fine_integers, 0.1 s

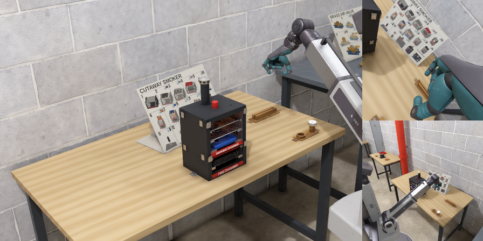R 679 68 287, -6 -4 -100, 82 57 -7, 31, tips 15 13 108, 15 82 109, 6 36 87, -8 32 78, -18 32 70. Base. Camera -935 1120 959, 85 -32 -41, -37 -93 -6
67926,6767,28711,-14432,-27535,1020,3075,1494,1345,10785,1542,8195,10881,622,3644,8680,-840,3180,7824,-1796,3214,7001,0,0,0

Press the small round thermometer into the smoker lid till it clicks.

67362,3118,24422,-14646,-27351,1128,3029,1473,1306,10825,1539,8193,10846,619,3651,8695,-842,3138,7751,-1781,3228,7049,1,-9,-3
